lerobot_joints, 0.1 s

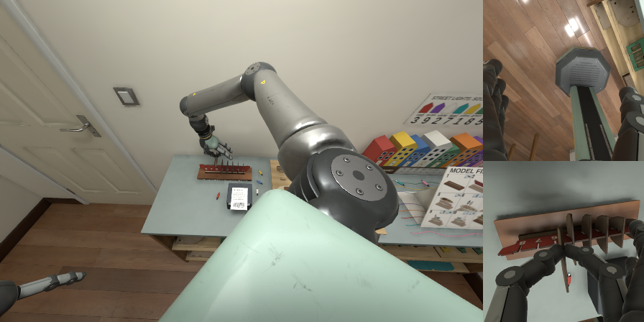R joints 97 42 -126 73 -71 7 -93, 576 -428 149, -7 -19 -98, -81 -56 16, 0, tips 0 -8 144, 23 78 145, 0 6 146, -23 82 144. L joints 125 45 -123 127 -70 15 -103, 432 223 303, 0 0 -100, 0 -100 0, 126, tips 0 76 145, 23 -74 147, 0 -74 147, -23 -74 147. Torso joints 844. Base. Head -51 49. Camera 106 -60 768, 41 -51 -75, -78 -63 0
{"right_j1.pos": 97.2, "right_j2.pos": 41.5, "right_j3.pos": -125.6, "right_j4.pos": 73.2, "right_j5.pos": -70.8, "right_j6.pos": 6.6, "right_j7.pos": -93.3, "right_grip.pos": 0, "right_thumb_x.pos": 0.0, "right_thumb_y.pos": -8.1, "right_thumb_z.pos": 143.8, "right_index_x.pos": 23.0, "right_index_y.pos": 77.7, "right_index_z.pos": 144.9, "right_middle_x.pos": 0.0, "right_middle_y.pos": 6.0, "right_middle_z.pos": 145.9, "right_ring_x.pos": -23.0, "right_ring_y.pos": 82.0, "right_ring_z.pos": 143.8, "left_j1.pos": 125.1, "left_j2.pos": 45.1, "left_j3.pos": -123.2, "left_j4.pos": 126.9, "left_j5.pos": -70.1, "left_j6.pos": 15.0, "left_j7.pos": -102.6, "left_grip.pos": 100, "left_thumb_x.pos": 0.0, "left_thumb_y.pos": 75.7, "left_thumb_z.pos": 144.9, "left_index_x.pos": 23.0, "left_index_y.pos": -74.0, "left_index_z.pos": 146.5, "left_middle_x.pos": 0.0, "left_middle_y.pos": -74.0, "left_middle_z.pos": 146.5, "left_ring_x.pos": -23.0, "left_ring_y.pos": -74.0, "left_ring_z.pos": 146.5, "t1.pos": 844.3, "forward.pos": 0.0, "left.pos": 0.0, "turn_left.pos": 0.0, "pan.pos": -50.9, "tilt.pos": 48.7}

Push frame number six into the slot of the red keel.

{"right_j1.pos": 97.3, "right_j2.pos": 41.0, "right_j3.pos": -125.8, "right_j4.pos": 73.1, "right_j5.pos": -70.4, "right_j6.pos": 6.4, "right_j7.pos": -93.7, "right_grip.pos": 0, "right_thumb_x.pos": 0.0, "right_thumb_y.pos": 11.8, "right_thumb_z.pos": 132.6, "right_index_x.pos": 23.0, "right_index_y.pos": 77.8, "right_index_z.pos": 144.8, "right_middle_x.pos": 0.0, "right_middle_y.pos": -24.3, "right_middle_z.pos": 125.6, "right_ring_x.pos": -23.0, "right_ring_y.pos": 81.7, "right_ring_z.pos": 144.0, "left_j1.pos": 125.5, "left_j2.pos": 45.2, "left_j3.pos": -123.0, "left_j4.pos": 127.0, "left_j5.pos": -70.3, "left_j6.pos": 15.5, "left_j7.pos": -102.6, "left_grip.pos": 100, "left_thumb_x.pos": 0.0, "left_thumb_y.pos": 75.7, "left_thumb_z.pos": 144.9, "left_index_x.pos": 23.0, "left_index_y.pos": -74.0, "left_index_z.pos": 146.5, "left_middle_x.pos": 0.0, "left_middle_y.pos": -74.0, "left_middle_z.pos": 146.5, "left_ring_x.pos": -23.0, "left_ring_y.pos": -74.0, "left_ring_z.pos": 146.5, "t1.pos": 840.8, "forward.pos": 0.1, "left.pos": 0.0, "turn_left.pos": 0.0, "pan.pos": -50.8, "tilt.pos": 48.7}
